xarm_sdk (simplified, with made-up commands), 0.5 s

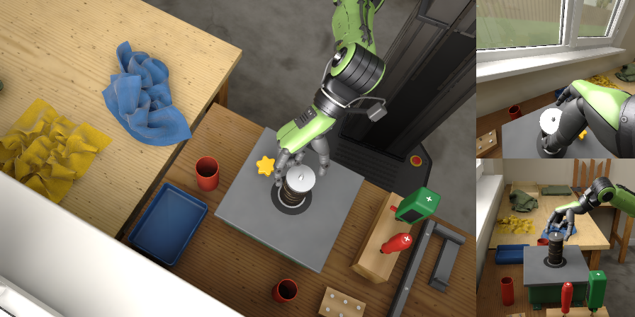R 493 -260 1033, 40 30 -87, 61 -79 0, 48, tips 15 3 124, 15 89 126, 6 44 74, -10 40 66. Base. Camera 798 -294 1775, -36 -11 -93, -39 92 4
arm.set_servo_cartesian([493.3, -259.7, 1033.4, -180.0, -30.0, 37.3])
arm.set_gripper_position(427)
arm.move_thumb(14.7, 3.3, 124.3)
arm.move_index(15.3, 89.2, 125.6)
arm.move_middle(6.3, 43.8, 74.2)
arm.move_ring(-10.2, 40.1, 65.7)
base.move(0.0, 0.0, 0.0)

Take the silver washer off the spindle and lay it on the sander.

arm.set_servo_cartesian([493.4, -260.0, 1029.2, -180.1, -29.9, 37.6])
arm.set_gripper_position(318)
arm.move_thumb(14.7, 13.8, 124.3)
arm.move_index(15.3, 79.7, 125.6)
arm.move_middle(6.3, 43.8, 74.3)
arm.move_ring(-10.2, 40.2, 65.2)
base.move(-0.1, 0.0, 0.0)
